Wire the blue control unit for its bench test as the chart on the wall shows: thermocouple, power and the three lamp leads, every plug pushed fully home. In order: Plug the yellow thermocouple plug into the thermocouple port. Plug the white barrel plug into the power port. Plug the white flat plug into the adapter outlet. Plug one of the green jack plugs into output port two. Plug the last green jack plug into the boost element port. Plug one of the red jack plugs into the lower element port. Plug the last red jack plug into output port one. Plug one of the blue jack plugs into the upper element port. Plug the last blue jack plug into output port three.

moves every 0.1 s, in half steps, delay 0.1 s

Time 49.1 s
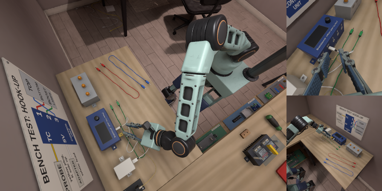C568 R492662267432568527536498593029e550569323

R471502539499536502500
R470504540501536503500
R468504539501536503500
R467508541499536502500
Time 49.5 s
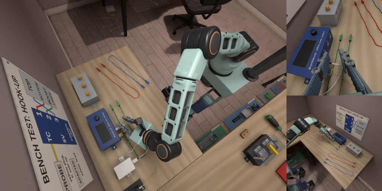C568 R486662275442568545560499580029e548575320

R468518544500534500500
R469536542502522501500
R472550537501512503500
R483534522
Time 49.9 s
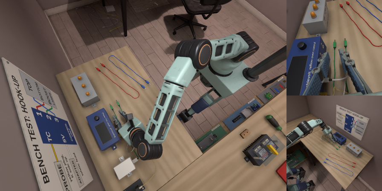C568 R478668284452568556576499565029e546584317

R494510506
R500500500
hold
R496502502500500500497
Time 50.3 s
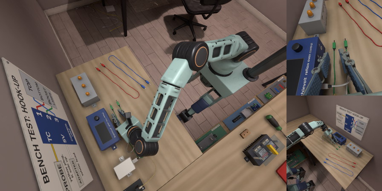C568 R477671286452567557576500565029e544587318

R487510515
R476522530500500500496
R472528537
R473528535498500499500
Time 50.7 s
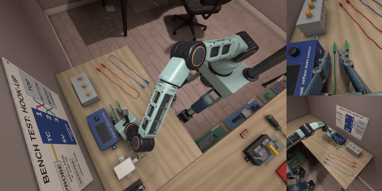C568 R473675290453567557577500564024e543588320

R476526530
R480524523
R488522516
R495520509
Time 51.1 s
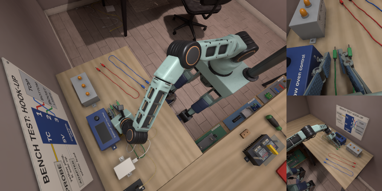C568 R468680296453568556577500564024e541591323

R499510502500500500500
R500508500
R500508500501500498497
R500508500500500500490
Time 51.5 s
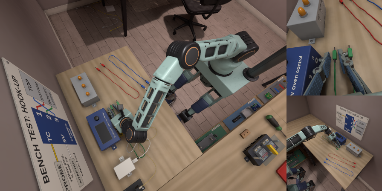C568 R468681297453568557577500564024e541592323

R502508501501500498478
R502506501499500497500
hold
hold
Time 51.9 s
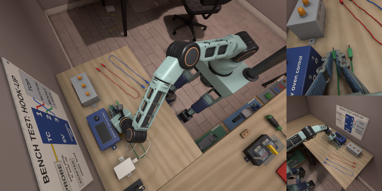C568 R468681297453568557577500564010e541592323

hold
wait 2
R501472498500498500500e500482512
R503442499498492499500
R507442500498480499500
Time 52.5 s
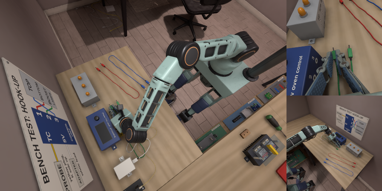C568 R468680297452567557576500565010e541591324

R513466498501468498500
R515482497501464498500
R518488497501464498500
R517492498499464497500
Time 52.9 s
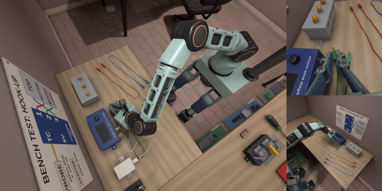C568 R470670297442568545561500579010e543577333

R515494497498464499500
R515496497498462499500e512462546
R516496496501462498500e512468546
R515498497501464498500
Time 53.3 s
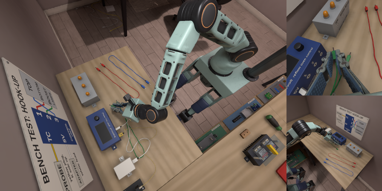C568 R474669296431568527536500593010e545567342

R515498497498464499500
R515498497498462499500
R518498497498462499500
R518500497498462499500
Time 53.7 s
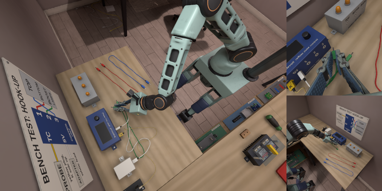C568 R477668295427568506508500600010e549560351

R516500496500462500500
R515500497501462498500
R516500496499464497500
R514500496498464499500
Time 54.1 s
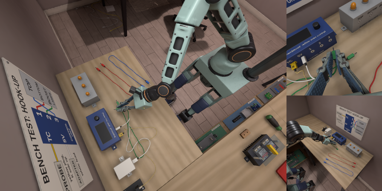C568 R481668294428568485480500598010e552556361

R510504494500464500500
R500512488500466500500
R488518481498472499500
R475518479498484499500
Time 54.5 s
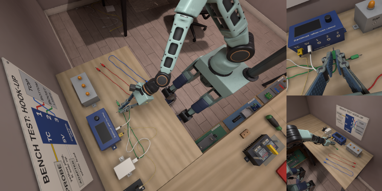C568 R482669293435568467455500589010e553557370

R469512482
R479506488
hold
hold
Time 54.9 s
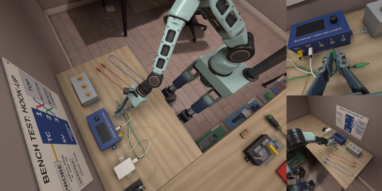C568 R477672289438568462448501586010e550561370

hold
hold
R493500496499500502500
R483498493
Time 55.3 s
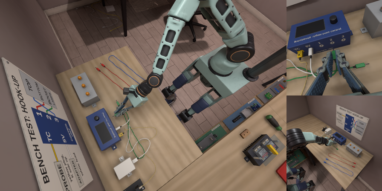C568 R477672289437568462449501586010e550561370

R480498491501498503500
R483498490
R487500490
R486500492
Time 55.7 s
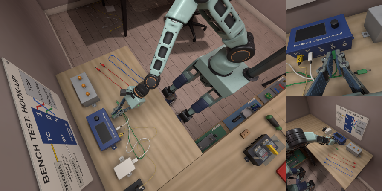C568 R473671287437567461448500585010e548563368

hold
R495500497
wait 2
R491498495499500502500
R486496492
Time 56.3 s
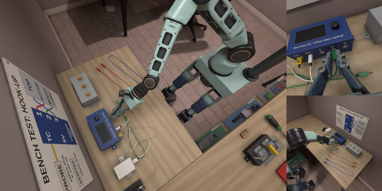C568 R472671286437567461448500585010e548563367

R483496490498500503500
R479494488
R479492488497500505500
R479492488
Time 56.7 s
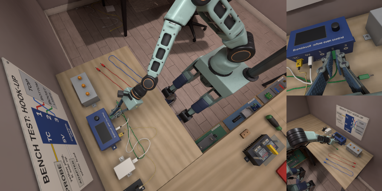C568 R471671285437567461448500585010e547563366

R477492487
R479492488
R484494491
R491496495498502503500
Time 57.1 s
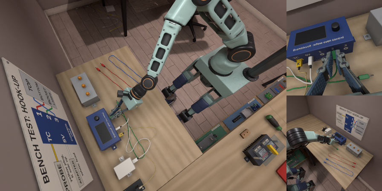C568 R471671285437567461448500585010e547563366

R497498498499502502500
R502498501
hold
R502498501500500500500
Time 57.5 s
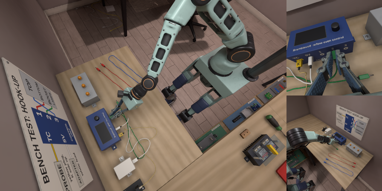C568 R471671285436567461448500586010e547563367

hold
hold
R503500502500500500514
hold
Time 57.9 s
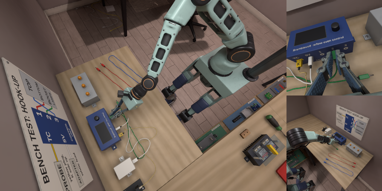C568 R471671285437567461448500586010e547563367

hold
hold
R502496501
R514484508
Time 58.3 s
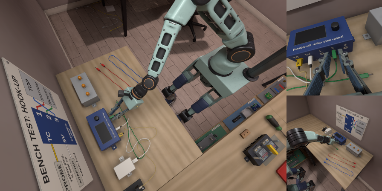C568 R471671286437567461448500586024e548563367

R529470517
R544454528
R549448531
R534466522
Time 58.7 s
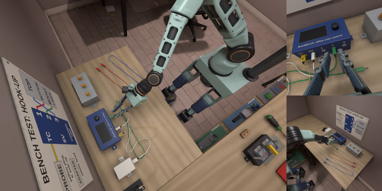C568 R477665289437567461448500585024e553557370

hold
R499502497
hold
hold
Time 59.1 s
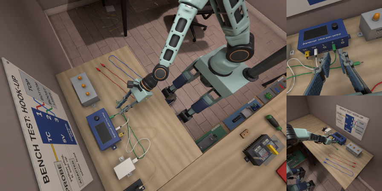C568 R482661292437567461448500585024e558552372

R499500502
R500500500500508500500
R502500497499524502500
R503500495501534503500
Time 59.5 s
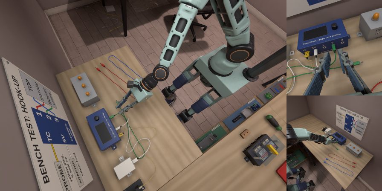C568 R481661292436567463450500587024e558552371

R505502496501538503500
R504500498501540503500
R505500496501540503500
R505502496502538501500
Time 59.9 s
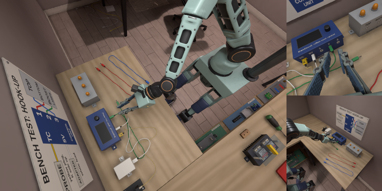C568 R482661291427566481475500597024e556551360

R505502496502538501500
R505502496501538503503
R506500494502538504500
R505500496502538504500
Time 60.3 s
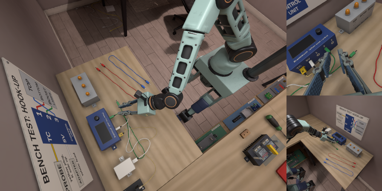C568 R484662290424565503504499600024e554554348

R505502496501538503500
R504502498501538503500
R505502496501538503500
R505504496501536503500e486538457
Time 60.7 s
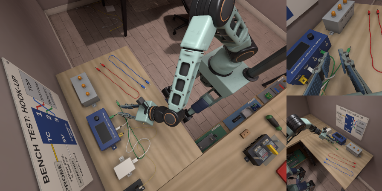C568 R485662289427564526533499594027e551560336

R505504496501536503500
R504504498501538503500
R506504497501538503500
R505508499501538503503
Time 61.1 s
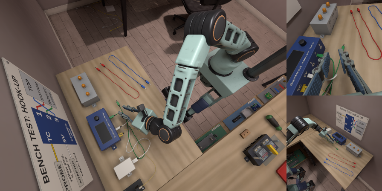C568 R486663289437563546558499581027e549569326

R502510501501536503500
R496524507501532503500
R491542516501522503500
R489542519499512502500
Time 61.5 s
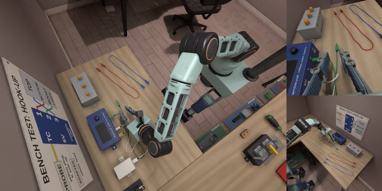C568 R487666289451562562578500562030e547579318

R492522509499504502500
hold
hold
hold
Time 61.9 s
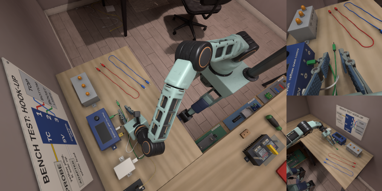C568 R485671291454562564582500558030e546584316

hold
R490510517501496498500
R478522534501492498500
R472528544500490500500
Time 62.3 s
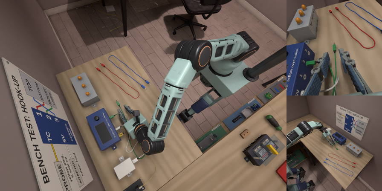C568 R484673294453561564580500559030e546584317

R473528540500492500500e485502533
R478526531498494499500e485508530
R482526524498494499500
R490524517500496500500
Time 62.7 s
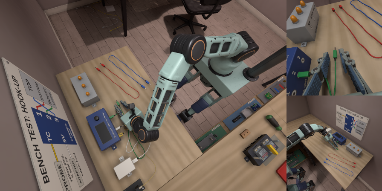C568 R478679301450562560577500564030e542585324

R495520509
R496510502
hold
R498508503501500498490
